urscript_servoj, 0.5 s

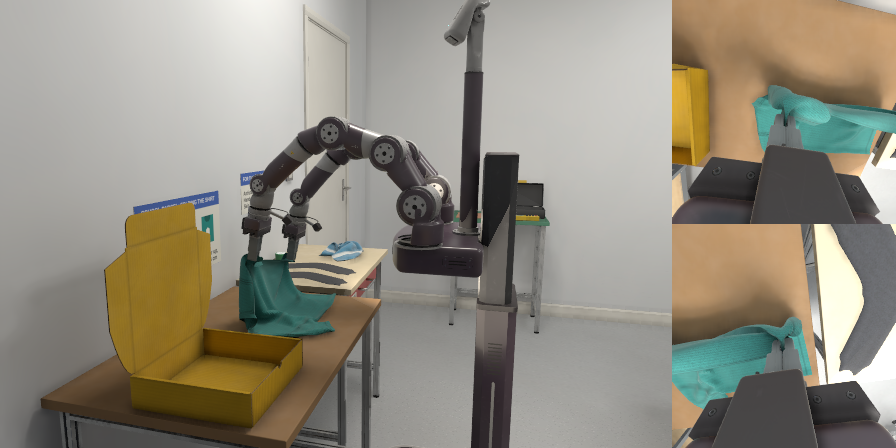R joints -4 40 28 70 -1 32 5, 570 -156 156, 17 0 -99, 0 -100 0, 5. L joints -4 32 27 71 -1 40 5, 568 155 226, 18 0 -98, 0 -100 0, 4. Torso joints 764. Base. Camera -119 1541 580, 29 -94 -16, -96 -29 0
servoj([-0.0688, 0.7032, 0.4846, 1.2182, -0.0202, 0.5630, 0.0832]) # right
rq_move(241) # right
servoj([-0.0711, 0.5529, 0.4734, 1.2418, -0.0157, 0.6924, 0.0837]) # left
rq_move(245) # left
set_torso([0.764])
set_base([0.000, 0.000, 0.0000])

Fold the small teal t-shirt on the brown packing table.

servoj([-0.0644, 0.9161, 0.4216, 1.0274, -0.0204, 0.5669, 0.0794]) # right
rq_move(236) # right
servoj([-0.0629, 0.7648, 0.4239, 1.0603, -0.0152, 0.6746, 0.0732]) # left
rq_move(255) # left
